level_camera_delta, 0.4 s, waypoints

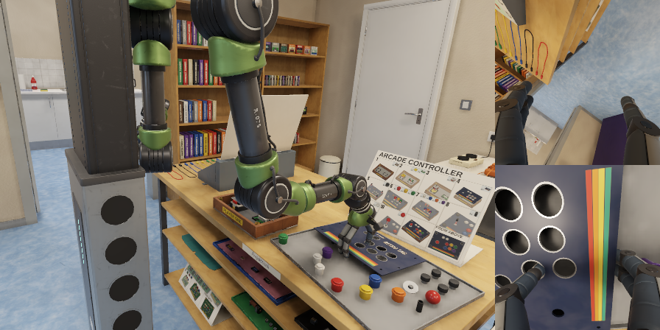R 376 544 900, -1 100 -1, -88 -1 -47, 85, tips 0 -51 145, 12 51 147, -12 51 147. L -425 365 1325, -17 83 53, -50 39 -78, 126, tips 0 75 145, 12 -74 147, -12 -74 147. Base. Camera 1366, 1 29 96, 100 -4 0

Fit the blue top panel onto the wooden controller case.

R499495500500500500476t500532496i500474498m500473498 L500500500 B500500500
